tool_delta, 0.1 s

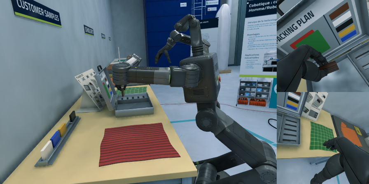R 189 151 1425, 0 100 0, -88 0 47, 96, tips 15 -12 123, 21 106 124, 4 106 125, -13 107 122, -28 104 102. L -133 291 1191, 0 99 12, 100 0 6, 7, tips 15 -35 125, 24 -57 126, 6 -58 125, -10 -43 56, -22 -42 51. Base. Camera 1245, -2 26 96, 100 7 0

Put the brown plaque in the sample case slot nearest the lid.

R500500500t500500500 L557492515501499500493t502485495i498509497m499507497r500500500l501501500
